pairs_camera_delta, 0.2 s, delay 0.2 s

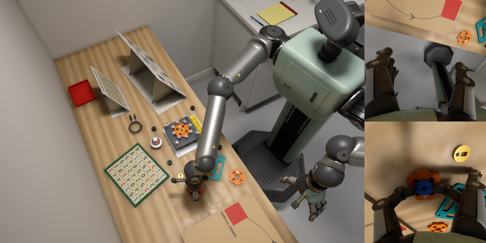R 55 303 1227, 5 50 86, -9 -86 50, 30, tips 0 -26 129, 23 91 139, 0 21 130, -23 90 139. L 403 260 930, 3 51 86, -60 -67 42, 126, tips 0 76 145, 23 -74 147, 0 -74 147, -23 -74 147. Base. Camera 1222, -4 -51 -86

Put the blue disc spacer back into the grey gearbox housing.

R: position x=-1 y=-3 z=-9 rotation rx=-0.4 ry=-0.1 rz=+0.1 grip=-15 thumb thumb_x=+0 thumb_y=+3 thumb_z=-1 index index_x=+0 index_y=+1 index_z=+0 middle middle_x=+0 middle_y=-5 middle_z=-2 ring ring_x=+0 ring_y=+1 ring_z=-1 | L: position x=+0 y=+0 z=+0 | base forward=+0 left=+0 turn_left=+0.0
